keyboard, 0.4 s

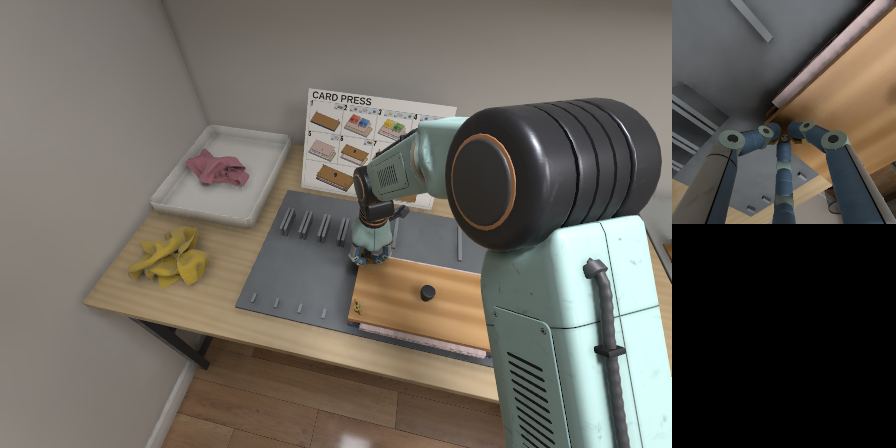R 79 655 408, 1 100 0, 4 -1 -100, 12, tips 0 -13 147, 12 7 147, -13 8 147. Base. Camera 738, 0 79 61, 100 0 0

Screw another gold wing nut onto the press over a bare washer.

> d1 f2 s1 e29 x12 thumb 0 -1 1 index -1 0 -1
